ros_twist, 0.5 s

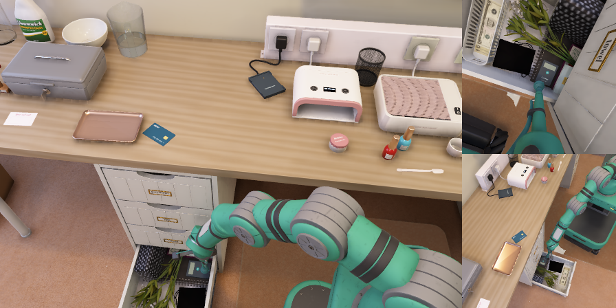R 591 -176 162, 7 -8 -99, 71 -70 11, 40. Camera 292 319 1556, 22 -59 -78, -94 -35 -1

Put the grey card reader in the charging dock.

twist: {linear: {x: 0.006, y: -0.004, z: -0.058}, angular: {x: 0.00, y: 0.00, z: -0.01}}
gripper: {position: 0.040}
